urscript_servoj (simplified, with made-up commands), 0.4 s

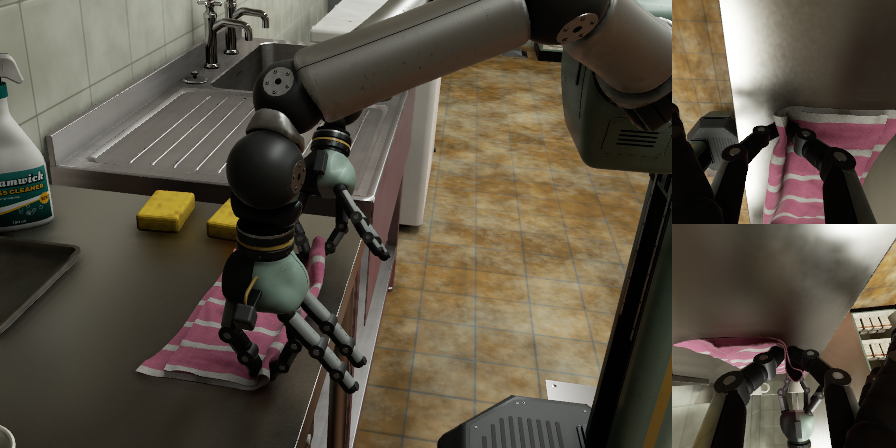R joints 100 -16 -110 66 -30 15 10, 523 351 34, 5 65 -75, -100 8 0, 1, tips 0 -8 146, 23 103 129, 0 10 148, -23 98 133. L joints -45 132 7 70 -53 40 -79, 530 619 29, 1 1 -100, 100 -8 1, 0, tips 0 10 146, 23 -102 130, 0 -7 149, -23 -102 130. Torso joints 666. Camera 381 1247 529, 11 -89 -45, -99 -14 4
right: servoj([1.7509, -0.2727, -1.9191, 1.1522, -0.5233, 0.2678, 0.1735])
right: rq_move(254)
right: set_thumb([0.000, -0.008, 0.146])
right: set_index([0.023, 0.103, 0.129])
right: set_middle([0.000, 0.010, 0.148])
right: set_ring([-0.023, 0.098, 0.133])
left: servoj([-0.7903, 2.3022, 0.1212, 1.2296, -0.9256, 0.6993, -1.3847])
left: rq_move(255)
left: set_thumb([0.000, 0.010, 0.146])
left: set_index([0.023, -0.102, 0.130])
left: set_middle([0.000, -0.007, 0.149])
left: set_ring([-0.023, -0.102, 0.130])
set_torso([0.666])

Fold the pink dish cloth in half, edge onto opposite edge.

right: servoj([1.7781, -0.2649, -1.8968, 1.1672, -0.5425, 0.2755, 0.1856])
right: rq_move(255)
right: set_thumb([0.000, 0.006, 0.139])
right: set_index([0.023, 0.096, 0.135])
right: set_middle([0.000, -0.010, 0.138])
right: set_ring([-0.023, 0.093, 0.137])
left: servoj([-0.7528, 2.3175, 0.1029, 1.2309, -0.9486, 0.7231, -1.3973])
left: set_thumb([0.000, -0.005, 0.140])
left: set_index([0.023, -0.092, 0.138])
left: set_middle([0.000, 0.016, 0.137])
left: set_ring([-0.023, -0.091, 0.138])
